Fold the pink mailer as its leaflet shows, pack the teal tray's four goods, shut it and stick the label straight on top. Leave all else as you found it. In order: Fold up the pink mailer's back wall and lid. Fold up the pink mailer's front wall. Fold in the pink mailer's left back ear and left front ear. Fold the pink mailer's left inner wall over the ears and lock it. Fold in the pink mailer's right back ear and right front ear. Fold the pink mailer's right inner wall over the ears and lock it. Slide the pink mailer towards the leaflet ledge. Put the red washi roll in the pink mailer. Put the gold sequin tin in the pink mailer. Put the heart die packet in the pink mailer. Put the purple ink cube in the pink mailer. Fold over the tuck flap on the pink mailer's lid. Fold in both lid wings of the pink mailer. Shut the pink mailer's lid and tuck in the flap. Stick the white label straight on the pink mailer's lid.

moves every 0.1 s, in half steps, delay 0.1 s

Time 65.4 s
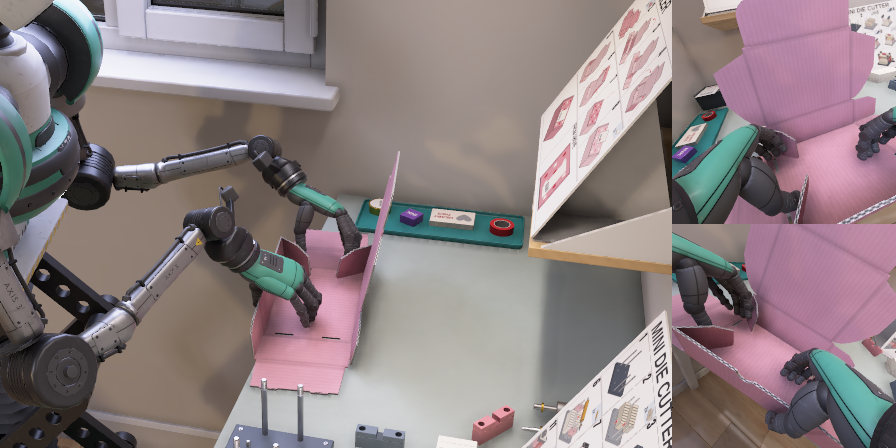C529 R477727576501597522600499498055t517514624i521584626m505584626r489584621l472587610e406698495 L494724608504588452402512514059t515490624i521416625m504415625r487415622l474417611e386701640

hold
L500502500t501502500i500498500m500499500r500499500
L499502496t501509500i500492500m500494500r500494500l499490497
L500502490t501516499i500484499m500488500r500488500l499486495
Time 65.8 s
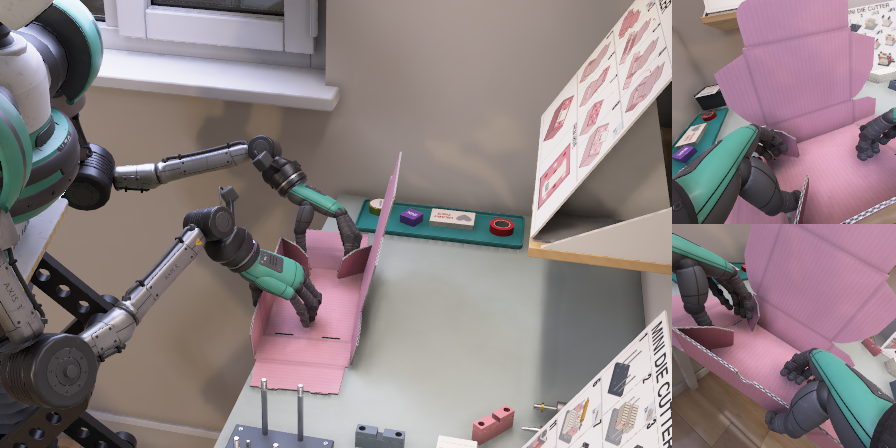C529 R477727576501597522600499498055t517514624i521584626m505584626r489584621l472587610e405698495 L494724608504588452402512514060t515490624i521415626m504415625r487414622l474416611e386701640

L499500484t501520498i500481498m500487500r500488500
L499500484t501517498i500485498r500492500
L499500484t501512498i500491498l499494497
L499502484l499494497
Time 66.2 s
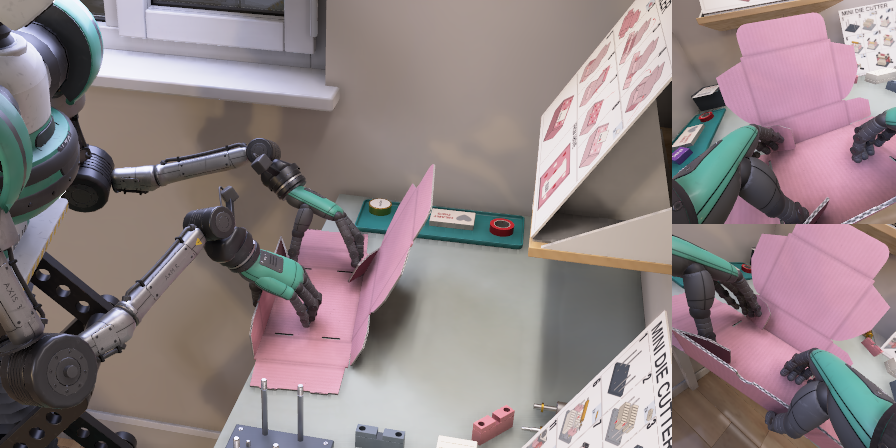C529 R477727576501597522600499498055t517514624i521584626m505584626r489584621l472587610e405698495 L493724605504588452402512514096t516510623i521395624m504401625r487401622l473407608e386701639

L499500482t501502500i500499500
L497500483t500494502i500501500m500501500
L498500487t500484504i500506502m500503500
Lt500474504i500510503m500506500
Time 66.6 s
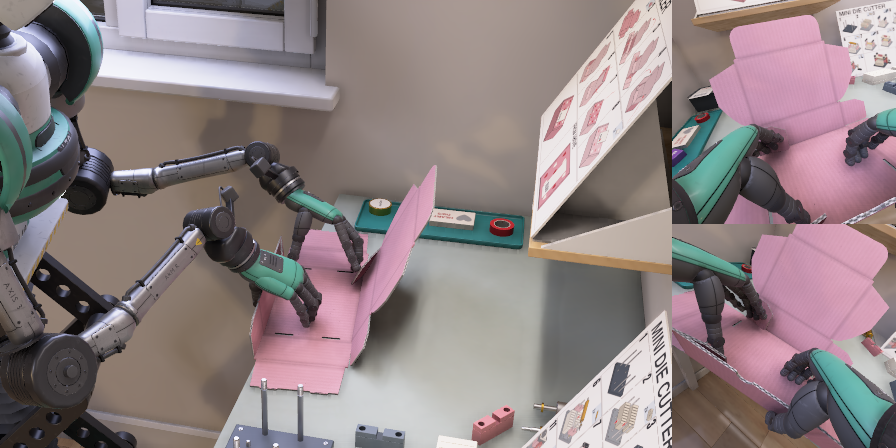C529 R477727576501597522600499498055t517514624i521584626m505584626r489584621l472587610e405698495 L493724601504588452402512514096t516509624i521396625m504401625r487401622l473404607e385701638

Lt501465501i500514503m500509500
Lt501476499m500506500
Lt500494499i500504501m500501500
Lt499511500i500500499m500496500
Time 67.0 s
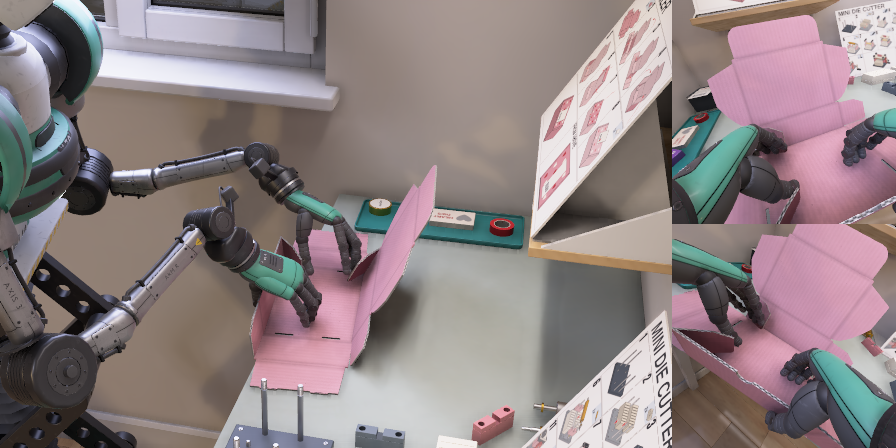C529 R476727576501597522600499498055t517514624i521584626m505584626r489584621l472587610e405698495 L493724601504588452402512514049t516475626i521411628m504410625r487401622l473404607e385702637

Lt499517500i500497498m500495500
Lt499517500i500495498m500495500
Lt500514499i500493499
Lt500510499i500494499m500498500
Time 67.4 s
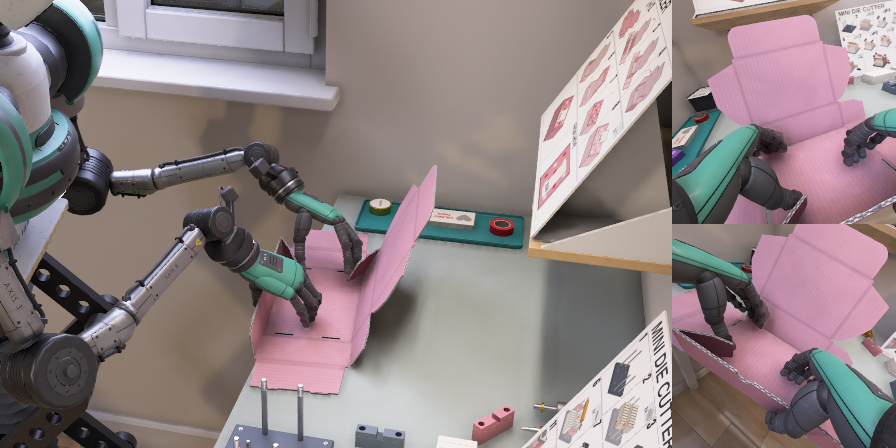C529 R476727576501597522600499498055t517514624i521584626m505584626r489584621l472587610e405698495 L493724601504588452402512514071t515492626i521408627m504404625r487401622l473404606e385702637

Lt500507499i500496499m500498500
Lt500506499i500497499
hold
Lt500504500i500498500
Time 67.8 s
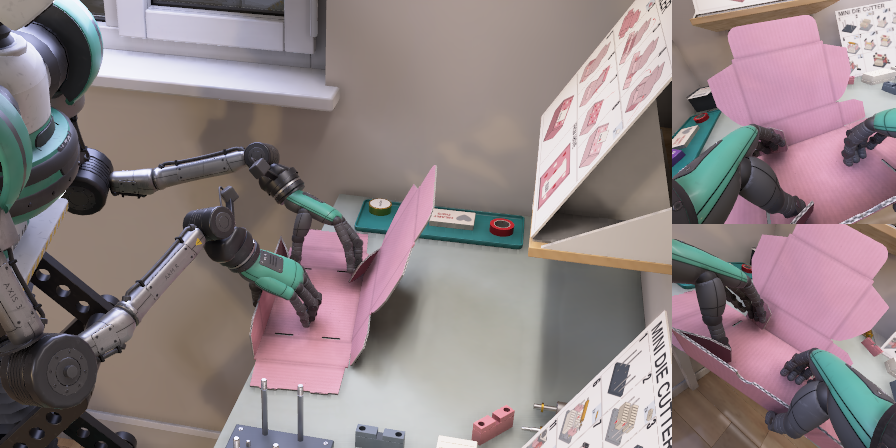C529 R476727576501597522600499498055t517514624i521584626m505584626r489584621l472587610e405698495 L493724601504588452402512514083t515501625i521404626m504402625r487401622l473404606e385702637

Lt500503500
hold
Lt501499500
Lt501495500i500502500m500501500
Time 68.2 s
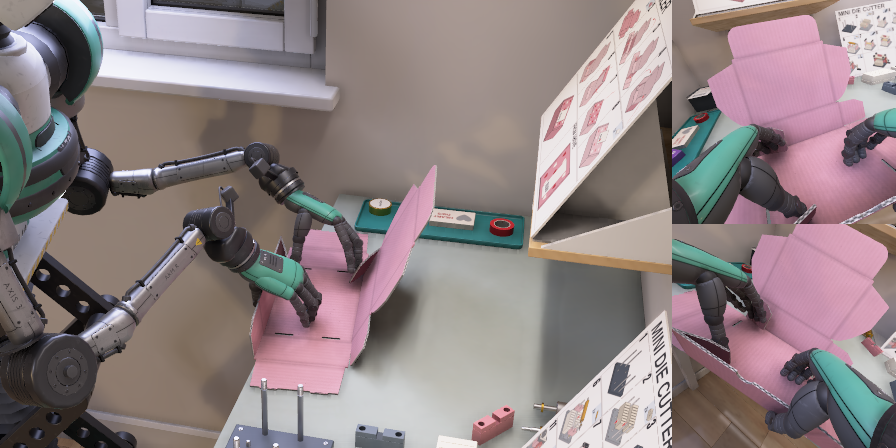C529 R476727576501597522600499498055t517514624i521584626m505584626r489584621l472587610e405698495 L493724601504588452402512514086t515503625i521403626m504402625r487401622l473404606e385702637

L500480502
L499450506t500499500i500501500e510498502
L493430515t500503500i500498500
L487430526t500504500m500499500
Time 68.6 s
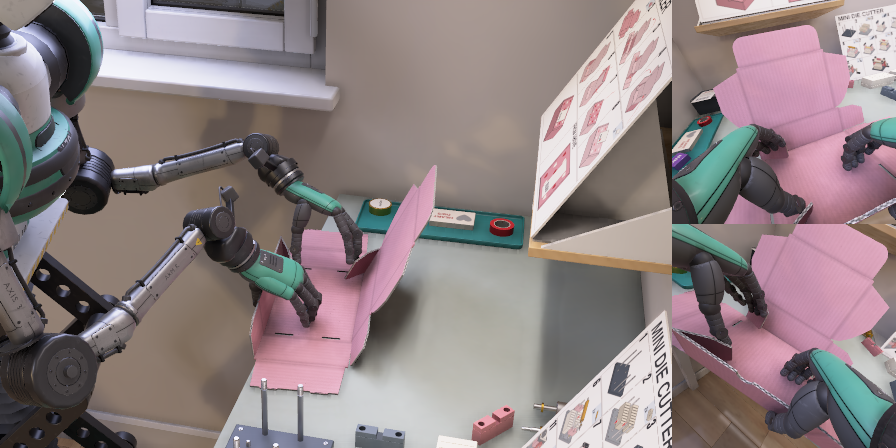C529 R477727576501597522600499498055t517514624i521584626m505584626r489584621l472587610e405698495 L492718602504588452402513514080t515499626i521405626m504402625r487401622l473404606e386701638

L481436537t500507499i500497500
L479440541t500507499m500498500
L484456532t500504499i500499499m500499500
hold
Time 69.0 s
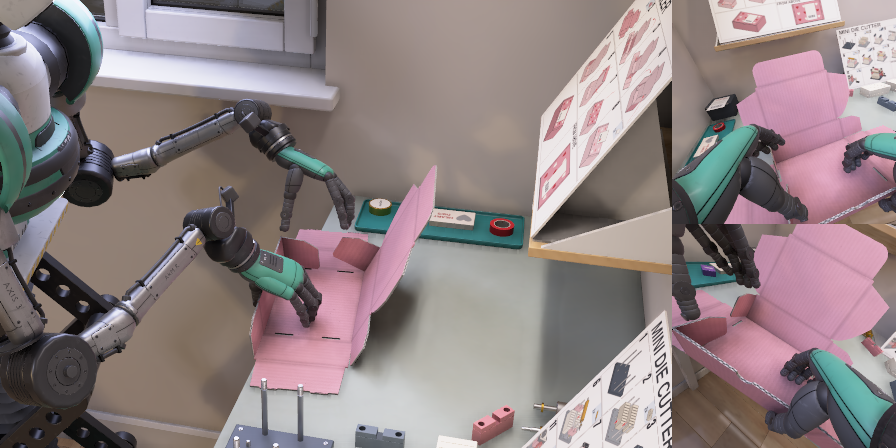C529 R476727576501597522600499498055t517514624i521584626m504584626r489584621l472587610e405698495 L489705609505588452402513514090t515506625i521401626m504401625r487401622l473403606e386700642

Lt500499500
Li500499500
hold
hold
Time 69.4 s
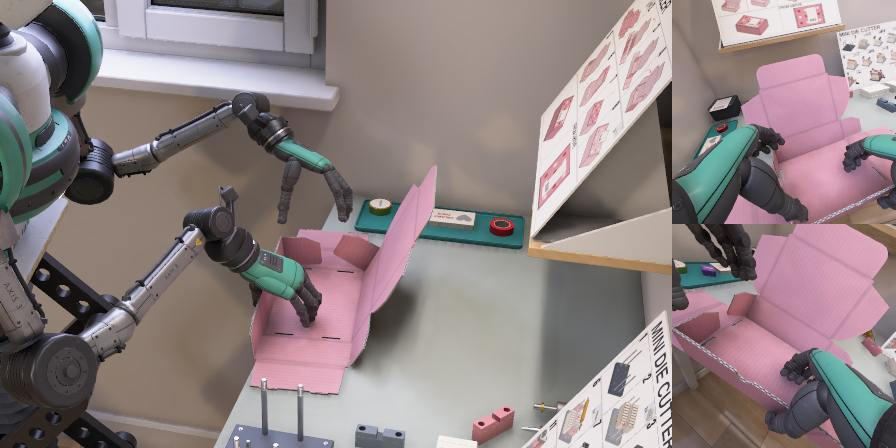C529 R476727576501597522600499498055t517514624i521584626m505584626r489584621l472587610e405698495 L488704610504588452402512514090t515506625i521400625m504401625r487401622l473403606e386699643

L534514516482488523500
L562528527464474542500
L562540527459472539500
Rm499499499 L536546514468476523500
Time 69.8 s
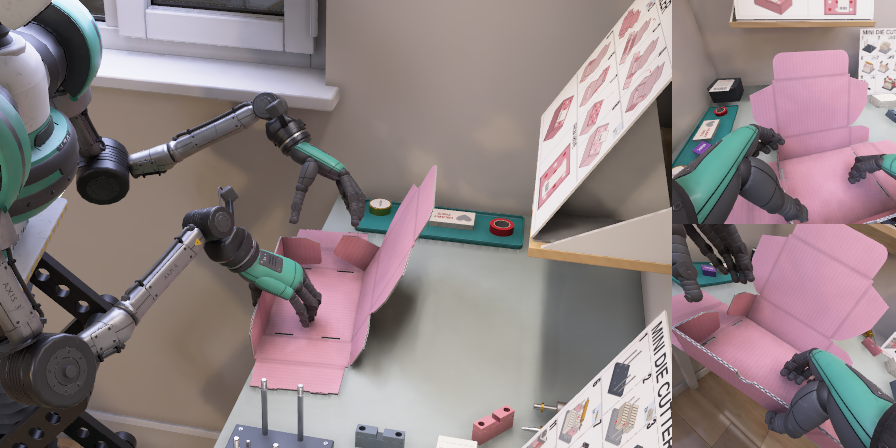C529 R477727576501597522600499498055t517514624i521584626m505584625r489584621l472587610e405698495 L496708613494577437400493501090t515506625i521400625m504401625r487400622l473403606e396699641

L509532497482486509500
Rm498500500 L493512484493494503500
Rm498500501 L487502483499498504500
Rt500501500m498499502r500498500 L487506492501500508500
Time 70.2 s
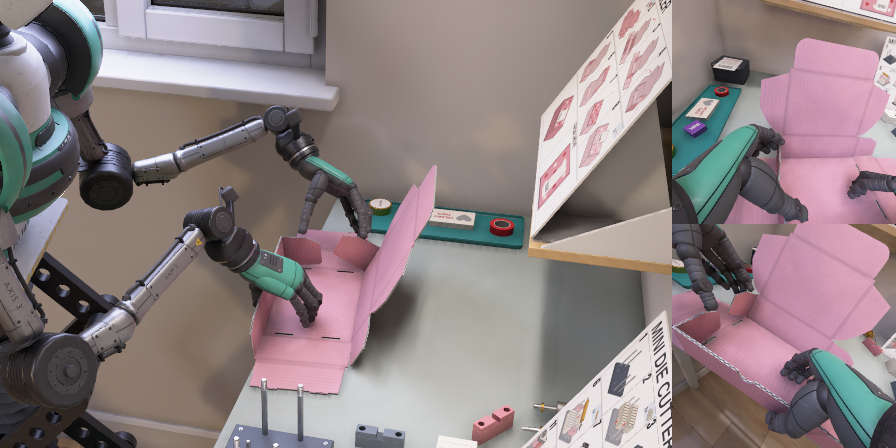C529 R476728577501597522600500499055t517514624i521584626m504585624r489585621l472587610e405698495 L497712611495571430401489496090t515506625i521400625m504401625r487400622l473403606e395700639

Rr501498500 L484510501502500514500
Rm501499501 L477512504501502518500
Rm502499501 L477514506500502522500
Rm503498501 L481516505498500522500
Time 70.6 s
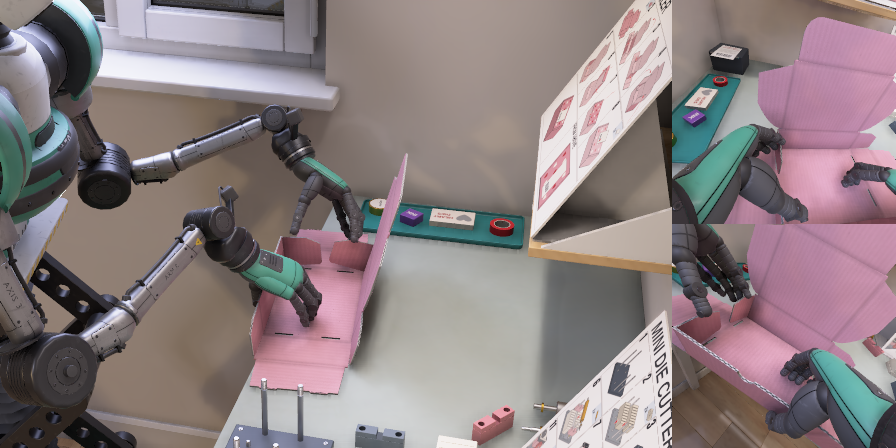C529 R476727576501597522600499499055t517514624i521584626m504585625r490583621l472587610e405698495 L492713611486570430403477496089t515506625i523402626m504401625r487400622l473403606e394699640

L489516502499500520500
Rm501497502 L496514501500500514500i497497499
Rm499496502 L500512502500500510500i496496499m501500500
L500510502i496496499
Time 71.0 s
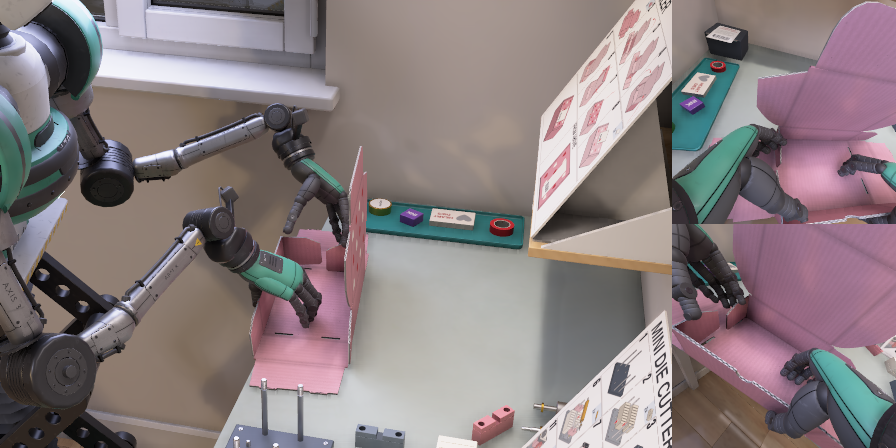C529 R476727576501597522600499498055t517514624i521584626m506585625r490583621l472587610e405698495 L490714611481569430405470496089t515506625i524403626m503400625r487400622l473403606e395699641

L499504506i495495499m501501500e505500497
L499498508e506500499
L498486514501500504500i494496499m501503501e507498505
L494476521i493496498e506496511
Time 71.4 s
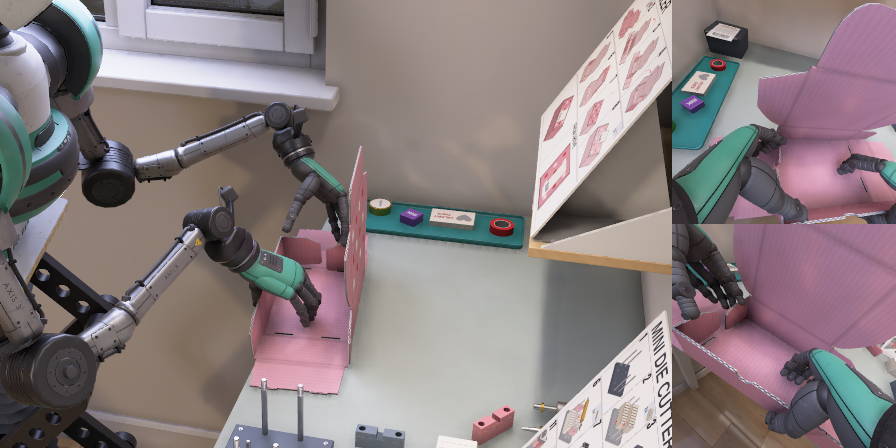C529 R476727576501597523600499498055t517513625i521584626m505584626r490583621l472587610e405698495 L490714612480568430405468496091t515506625i524401626m503398625r487400622l473403606e396699640

L484462532i494497498m502504501
L478456535i498499499m501502500
L481468525i503502501m500500499
Li502502501
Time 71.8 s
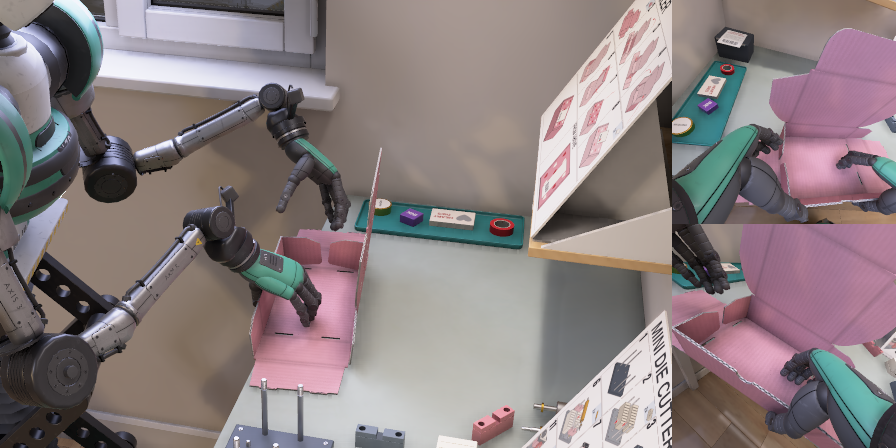C529 R476727576501597522600499498056t517513624i521584626m505584626r490583621l472587610e406698495 L486706619480569430405468496090t515506625i518399625m505402625r487400622l473403606e395698644

Li503502501
hold
L502500500m500499500
hold
L501500504503500496500t500498500i500502500m500504501r500502500l500503502
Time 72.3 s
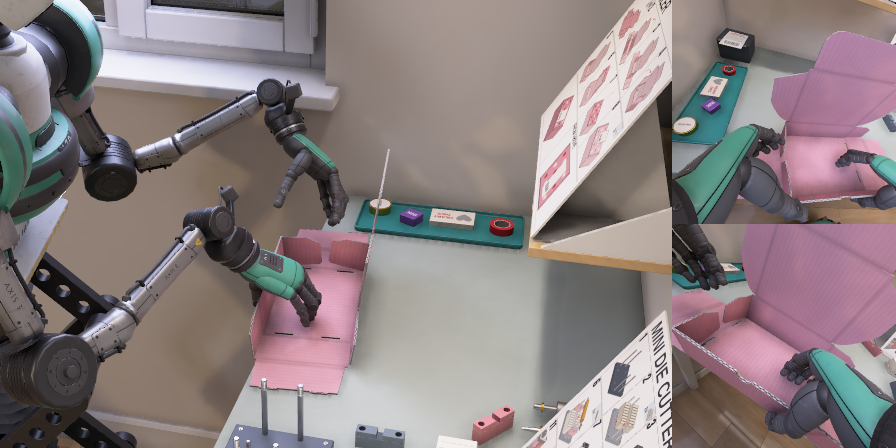C529 R477727576501597522600499498056t517513624i521584626m505584626r490583621l472587610e406698495 L486706619479568430405468496090t515506625i521401626m504401625r487400622l473403606e395698644

L493506517518496479500t500492500i500508500m500510501r500508500l500508503
L484512534536492460500t500489500i500511500m500512500r500511500l500510503
L478518543544490447500t500490500i500511500m500510500r500511500
L478518543546490443500t500497500i500504500r500504500
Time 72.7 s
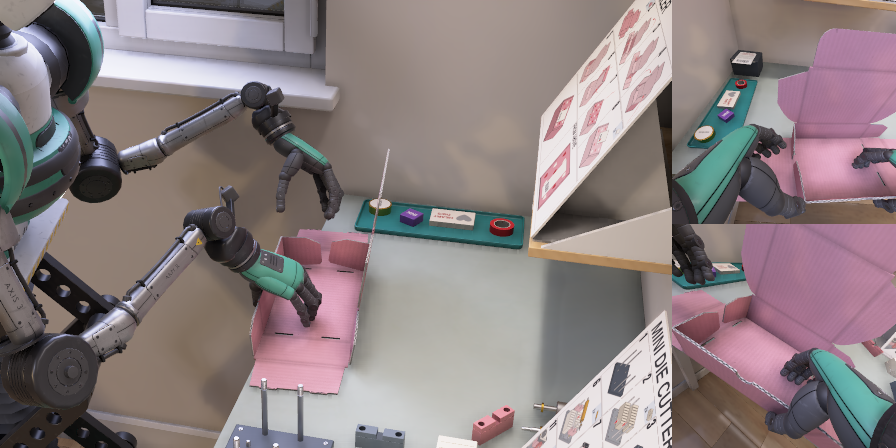C529 R477727576501597522600499498056t517513624i521584626m505583626r490583621l472587610e406698495 L485707623495581441402487489070t515496625i521411626m505412625r487410622l473412609e388699645

L478520543546490443500t500497500i500503500r500503500
L479522541546490445500i500502500r500502500
L478524543546488445500t500497500e385480472
L480526543546488445500t500499500m499501500e391468483
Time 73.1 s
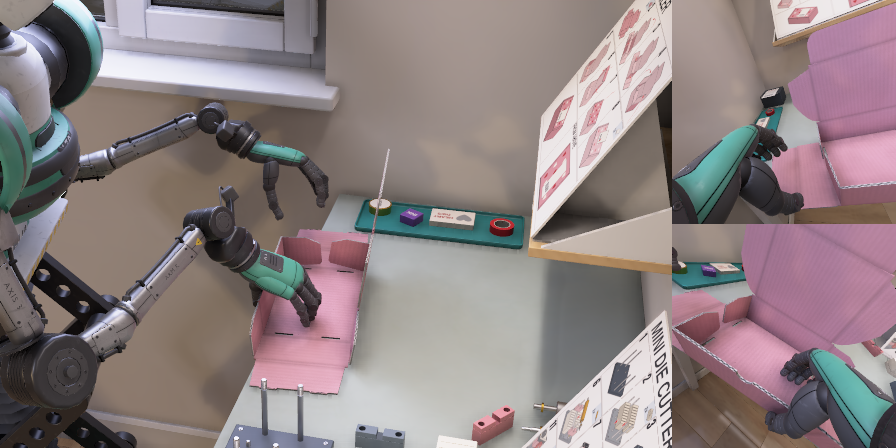C529 R477727576501597522600499498056t517513625i521584626m505584626r490583621l472587610e406698495 L482712634537589474407535485062t515492625i521415626m505416626r488415622l473413609e360698638

L483538538544488445500t500492500i500504500m500503500
L486558534538486448500t500500499i500501500m500501500
L493588527531484453500t500494499i500503499m500501499
L503604519523482459500t500503500i500498500m500498500
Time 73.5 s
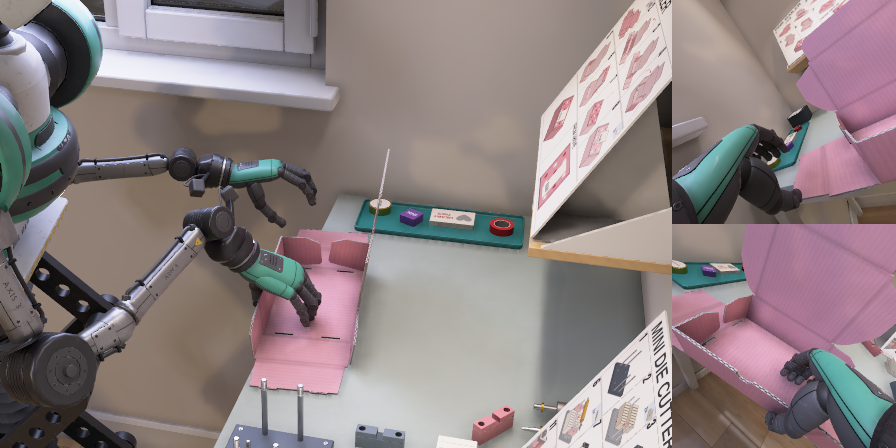C529 R477727576501597522600499498056t517513625i521584626m505584626r490583621l472587610e405698495 L480720642565576499425565491056t515489624i521417626m504417626r488415622l473413609e347694635

L534578504515488474500
L560532494
L552492493
L523480498
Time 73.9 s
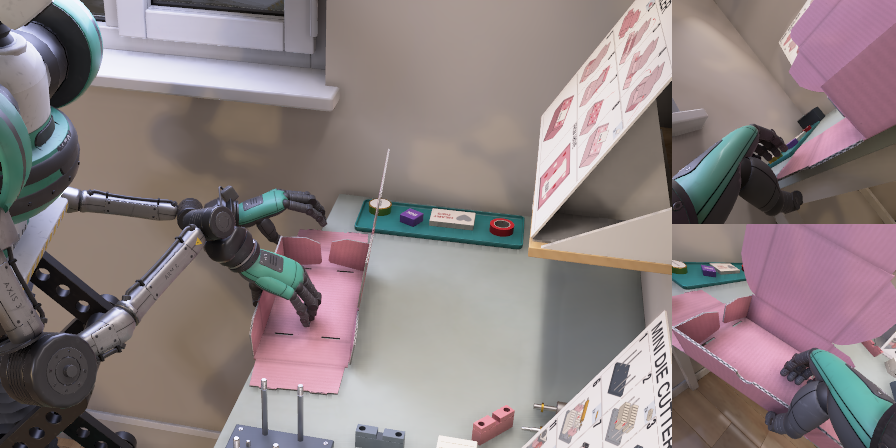C529 R477727576501597522600499498056t517513625i521584626m505584626r490583621l472587610e405698495 L487731643576564510436577493060t515490625i521416626m504416626r488415622l473413609e353697631

L502478500
L500480500496500501500
L504462501485504505500
L506438501472508511500
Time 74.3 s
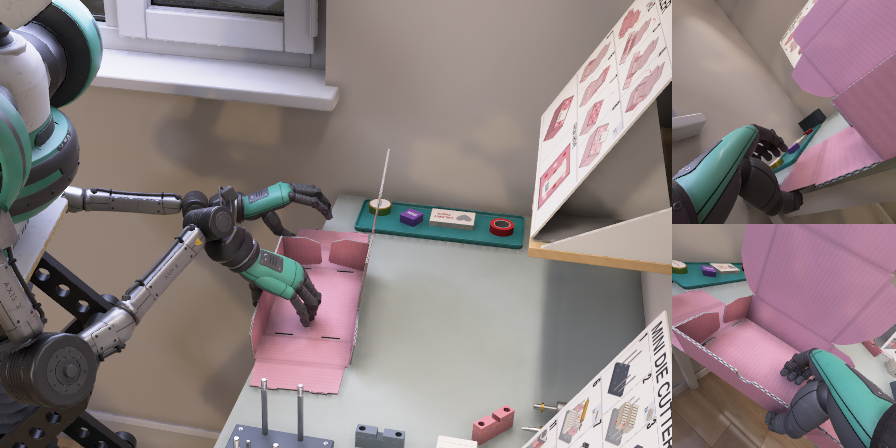C529 R477727576501597522600499498056t517513625i521584626m505584626r490583621l472587610e405698495 L488727642576565509436576491060t515491625i521416626m504416626r488415622l473413609e355698630

L507422497463514516500
L506424489460518519500
L506428475462520522500t500498500
L507434463464522520500
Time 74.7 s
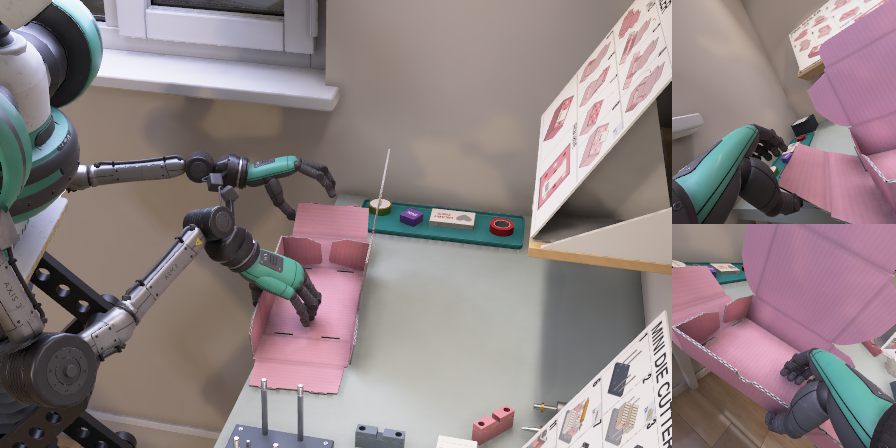C529 R477727576501597522600499498056t517513625i521584626m505584626r490583621l472587610e405698495 L489713640567573484426564480062t515492625i521416626m504416626r488415622l473413609e355697637

L507444450471522515500
L506460444476520512500t501497500e526500525
L509492449484520509500t502498500e524500523
R496512501501500508500 L515522460491522507500t502498500
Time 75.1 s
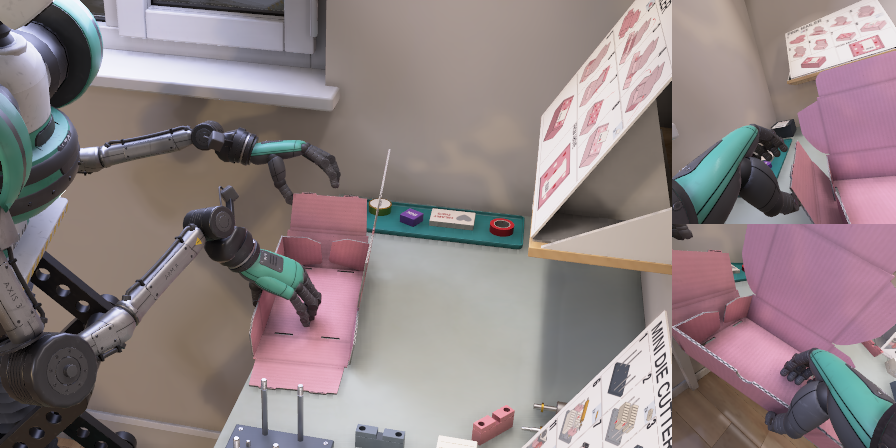C529 R477727576501597522600499498056t517513625i521584626m505584626r490583621l472587610e405698495 L489703630555574461417552480060t514491624i521416626m504416626r488415622l473413609e359695645

R500508500502500523500 L519544473497522504500
R504504501504500535500 L522548481500520500500t502500500
R502506500505500531500 L521544483502520498500
L521536483506518499500
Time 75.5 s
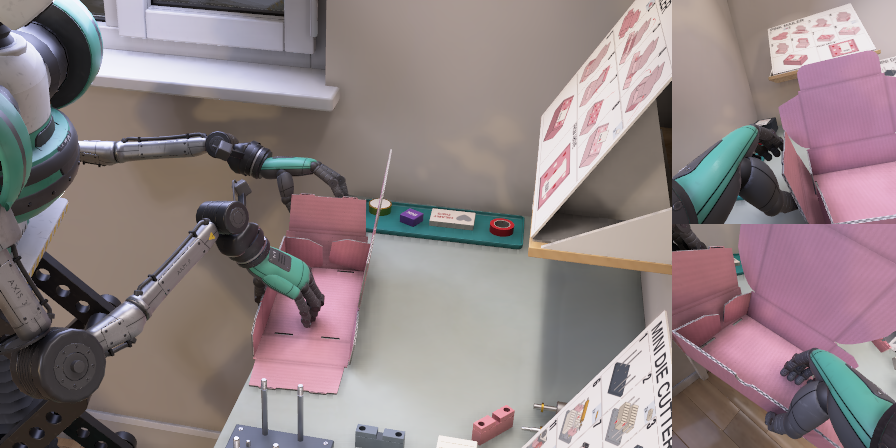C529 R477726576489596524599512498056t517513625i521584626m505584626r490583621l472586610e408697497 L493711624547574452414550492058t515489624i521416626m504416626r488415622l473413609e365693654

R494512501 L512522490t502501500
L505508495502504498500t500501500
R494512501 Lt499501500
hold
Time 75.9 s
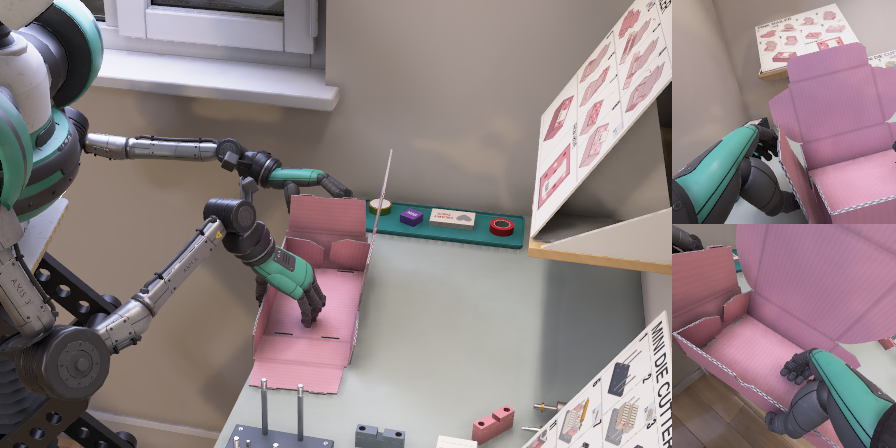C529 R477726576486596525599514498056t517513625i521584626m505584626r490583621l472587610e409697498 L494715622545575451414551499060t516490624i521415626m504416626r488415622l473413609e370690661

hold
L507496483506514499500t500495500i500504500m500505500r500505500l500505500
L513494470513528496500
L514492464518538491500t500495500i500504500m500505500r500505500l500504500
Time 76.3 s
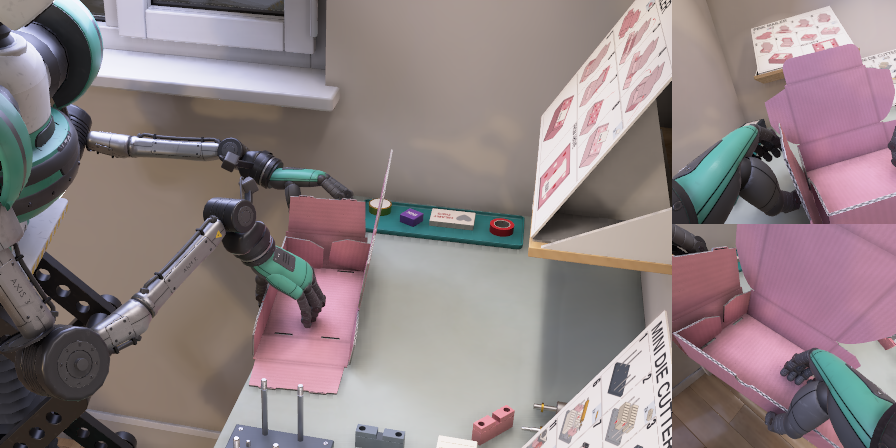C529 R477726576486596525599515498056t517513625i521584626m505584626r490583621l472587610e409697498 L495715619541576450415552509053t515487624i521419626m504419626r488419622l473418609e374687664

L510494465520540487500t500499500i500501500m500501500r500503500l500502500e544490516
L507498471525550482500t500492499i500504499m500503499e547504496
L505502472528562479500t501483498i501508499m500505499
L503508474530574477500t501479496i501512499m500507499
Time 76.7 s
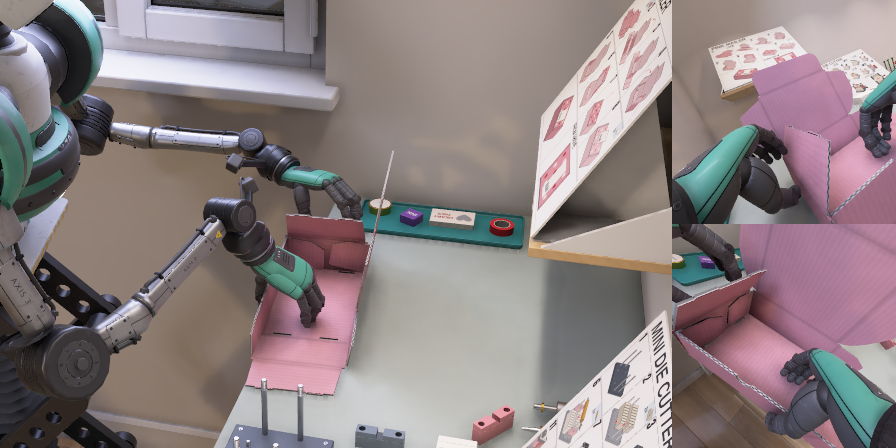C529 R477726576486596524599515498055t517513624i521584626m504582626r490583621l472587610e409697498 L497714614535580451427556539044t516481624i519421625m504422625r488422622l473419609e381686666

Rm499505499 L501512474533578475500t499506501i501500501m500499501
Rm499507498 L500514478537578474500t500514502i502497501m500497501
Rm498509498 L500518478539574474500t501516502i502495501
Rm499509500 L501518484541568473500t501508500
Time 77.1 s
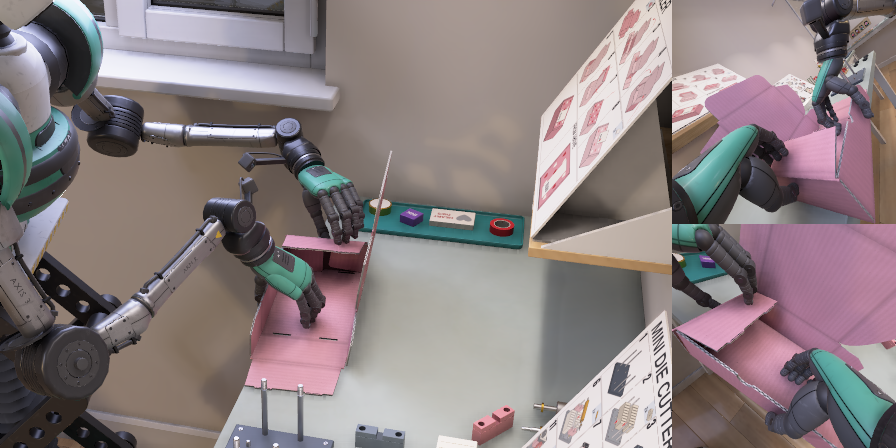C529 R477726576486596524599515498056t517513624i521584626m504585624r490584621l472587610e409697498 L497716610525585454469552580044t515482624i520423626m504423626r488422622l473420609e396686664

Rm499506502 L498516487542560469500t500501500i502499500
Rt500501500m500500503 L498514489538548466500t500497500i501500500
L499514494534534467500i501502500
Rm501494502 L501510496522518479500
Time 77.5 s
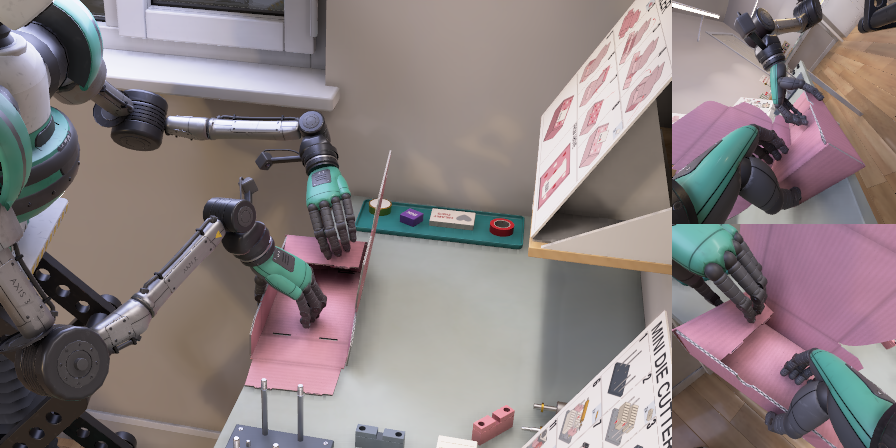C529 R477726576486596525599515498058t517513625i521584626m503587625r490583621l472587610e409697498 L496719608531590470515527595048t515484625i522420626m504423626r488422622l473420609e408682663

Rm502492503
Li500503500
Rm501492502 L502502502500500500500
Rm499495501 Li500503499
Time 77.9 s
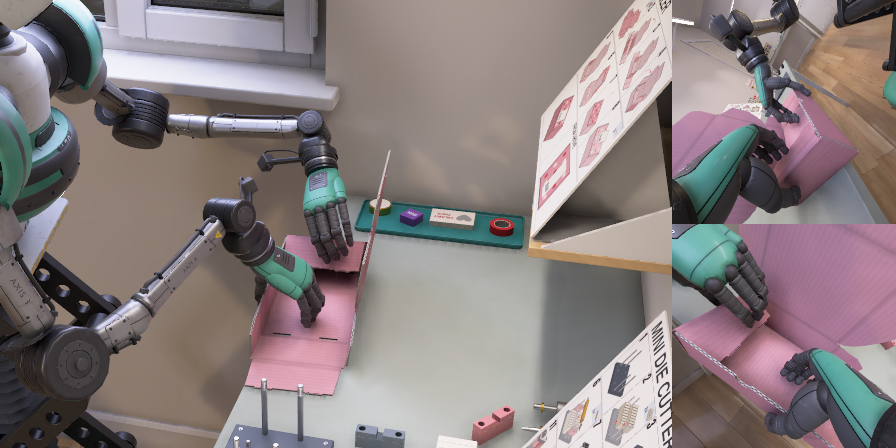C529 R477726576486596525599514498056t517512625i521584626m505582626r490583621l472587610e409697498 L496720608534590472519522596047t515484625i522421626m504423626r488422622l473420609e408682663

Rm498498500 L502502502i500504499
hold
R494496499e507496497
R492468499e522488492
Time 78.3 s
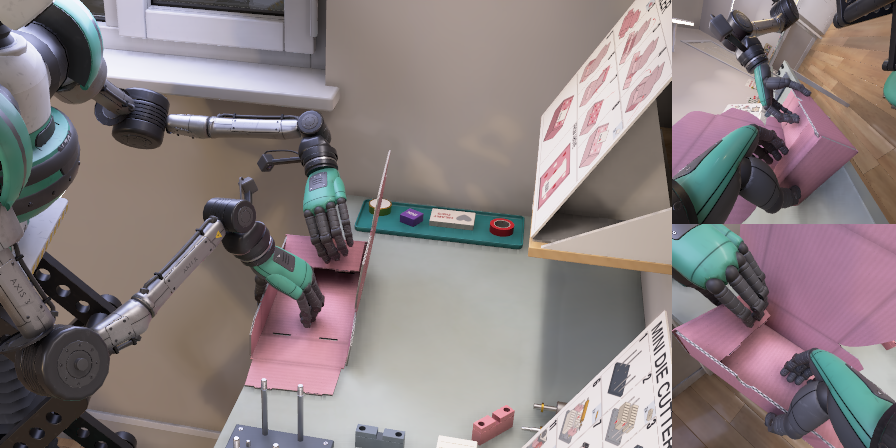C529 R476726576485596525599515499055t517513624i521584626m504581626r490583621l472586610e409697498 L497720608534590472519522596046t515484625i521422625m504423626r488422622l473420609e408682663

R493432495m500504499e530484491 Li500504500
R495406485
R503404462510504500500m500503499 Li499503500
R514420433525514496500
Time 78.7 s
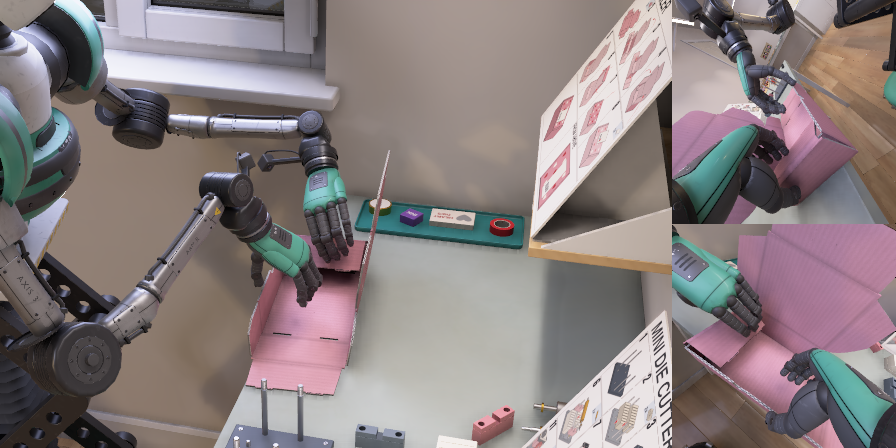C529 R475712574485596525599516498055t517514624i521584626m504584625r490583621l472586610e413694496 L497720608534590472519522596046t515484625i521423625m504423626r488422622l473420609e408682663

R522448408540524493500
R526476395550530491500 Li500502500
R523512394553530489500
R512552398548528490500
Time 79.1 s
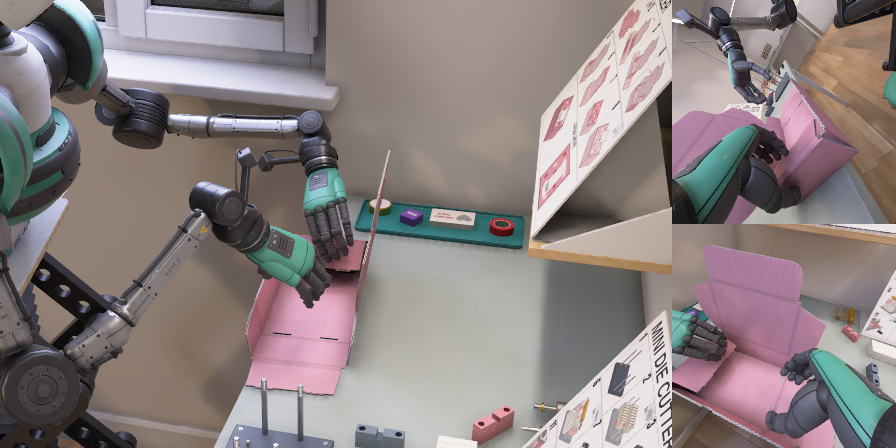C529 R480703557496585553598513486055t517514624i521584626m504584625r490583621l472587610e404696484 L497720608534590472519522596046t515484625i521424625m504423626r488422622l473420609e408682663

R503560423536522492500 Li500501500
R499538459
Li501500500
R502502502500502500500
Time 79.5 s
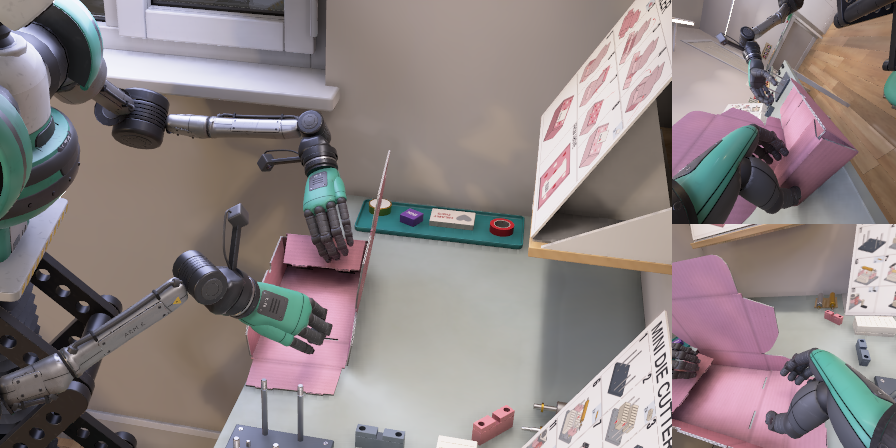C529 R482711545507572569597513478055t517514624i521584626m504584625r490583621l472587610e384696475 L497720608534590472519522596046t515484625i520424625m504423626r488422622l473420609e408682663

hold
hold
hold
hold
R498500500 Li500499500
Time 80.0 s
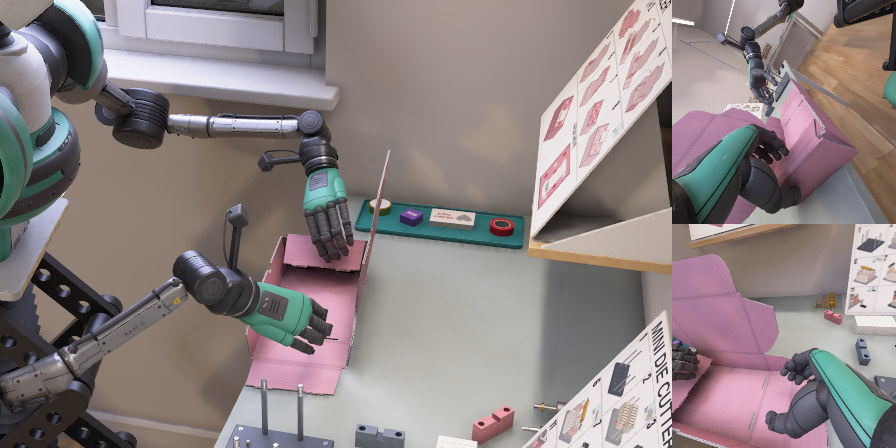C529 R482711546507572569596513477055t517514624i521584626m504584625r490583621l472587610e384697475 L497720608534590472519522596046t515484625i521423625m504423626r488422622l473420609e408682663

R496498499
hold
hold
hold
Rt500499500i500503499m500501500
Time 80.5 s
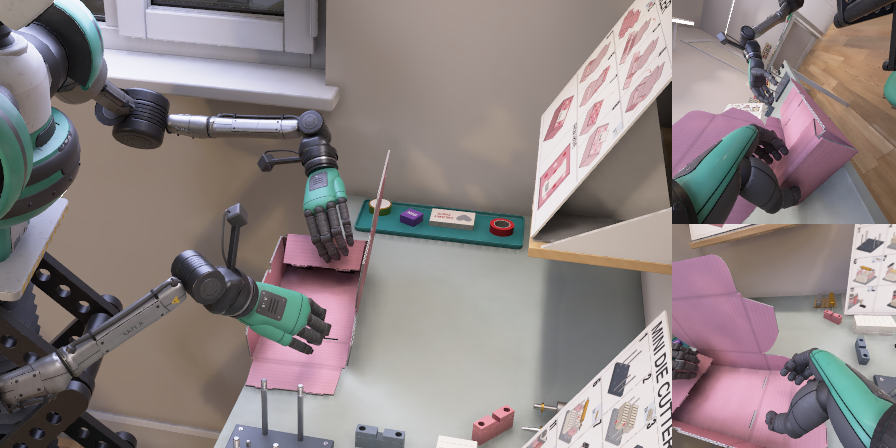C529 R481711546507572569596513477055t517514624i521584626m504584625r490583621l472587610e383697475 L497720608534590472519522596047t515484625i521422625m504423626r488422622l473420609e408682663

R500500500t499487500i500515497m500508499r500504500l500501499 Li500501501
Rt499469496i500530492m500520497r500517498l500508497 Li500501500
Rt497461488i500537484m500536488r499532492l499519492
Rt500465482i500526487m500535485r498538485l498531481
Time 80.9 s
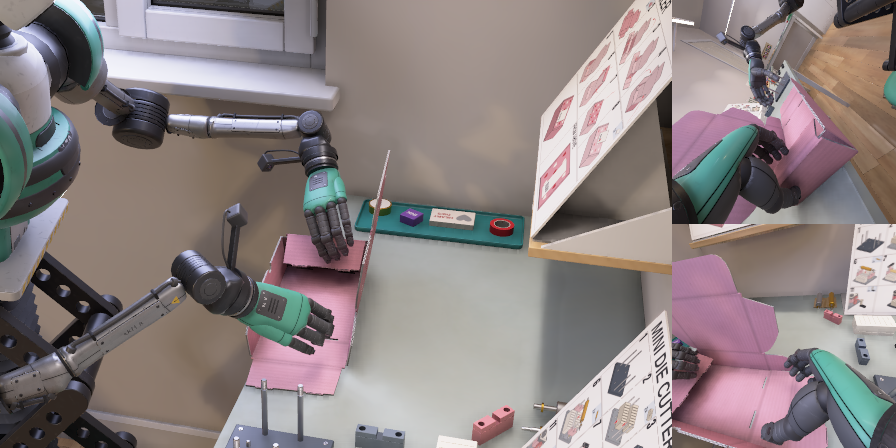C529 R481711546507572569596513477096t516492623i521607620m504599623r490595620l472592608e383696475 L497720608534590472519522596047t515484625i521422626m504423626r488422622l473420609e408682663

Rt499480486i500516490m500521490r498526488l498528479 Li500502500
Rt500491492m500510493r499513493
Rm500504497r499506496l499507492
hold
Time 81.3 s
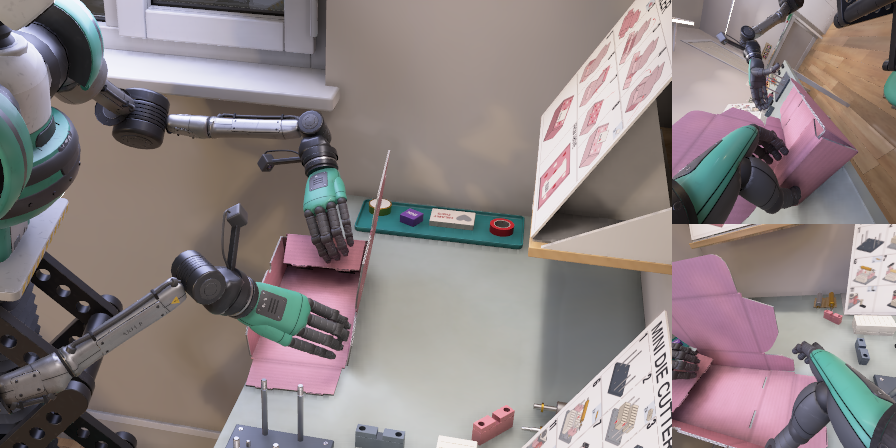C529 R481711546507572569596513477096t515464607i521630607m504629609r488629606l470623586e383696475 L497720608534590472519522596047t515484625i521422625m504423626r488422622l473420609e408682663

Ri505506497m500496506r498496506l497492509
Ri505508494m500493506r498488507l499493508 Lt500499499
Ri504508494m499489506r498486507l499493507
Ri502507494m498491505r497485506l498489509 Li500502500
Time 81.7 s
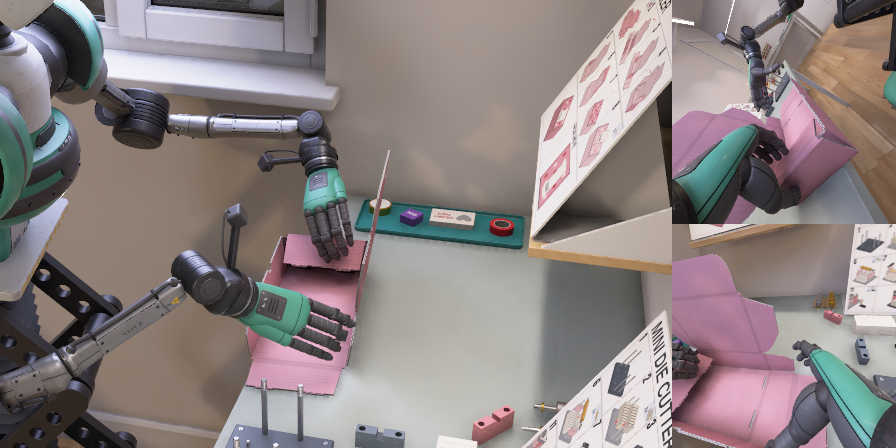C529 R481711546507572569596513477096t515464607i526637603m504624614r486621612l468617592e383696475 L497720608534590472519522596047t515484624i521422625m504423626r488422622l473420609e408682663

Ri501505496m498485504r495485505l495488509 Lt499498500
Ri500503497m500485504r497485504l496487508
Rm501485502r499485503l496486507
Rm501485501r501485502l497486506
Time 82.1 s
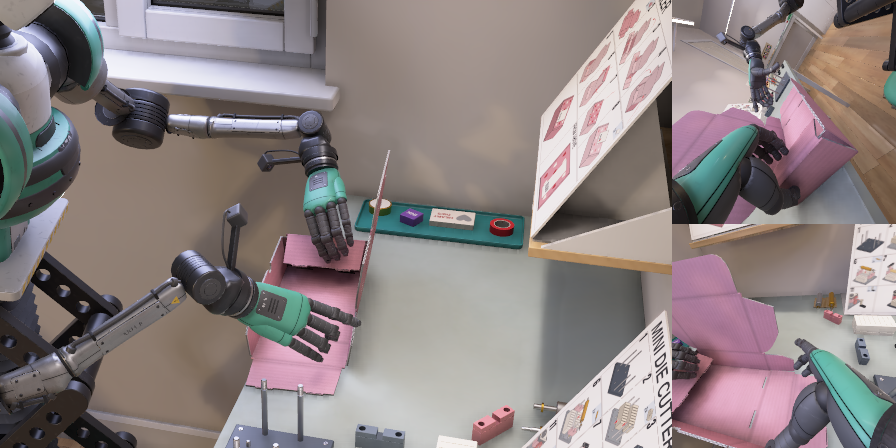C529 R481711546507572569596513477096t515464607i527643597m502606619r481602618l463602603e383696475 L497720608534590472519522596046t515484624i521422626m504423626r488422622l473420609e408682663

Rm501486500r502485501l498486505
Rm501486500r502486500l502487504 Li500503500
Rm501486499r502486499l504487503
Rm500486498r502486498l505488502
